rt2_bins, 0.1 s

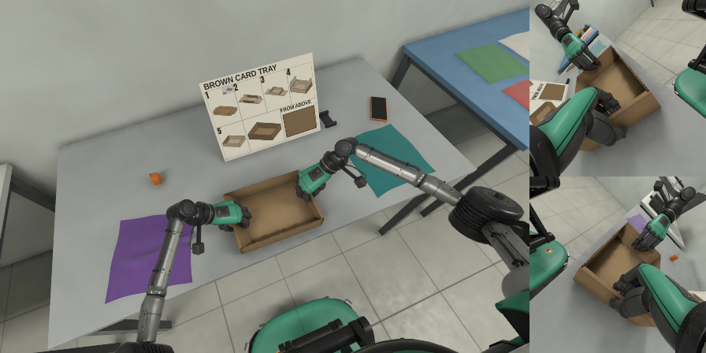R 503 -130 851, 0 -1 -100, -9 100 -1, 4, tips 16 35 124, 22 54 125, 2 52 125, -12 51 122, -27 51 108. L 497 130 832, -1 -8 -100, 4 100 -8, 28, tips 15 -28 124, 21 -71 125, 4 -71 125, -12 -71 121, -28 -68 109. Base. Camera 201 111 1601, 49 -15 -86, -34 -94 -4

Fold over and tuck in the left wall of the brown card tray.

0 128 128 128 128 128 128 255 128 128 128 128 128 128 128 128 128 128 128 128 128 128 128 128 128 128 125 128 128 220 128 127 128 128 129 128 128 128 128 128 128 128 128 128 128 128 128 128
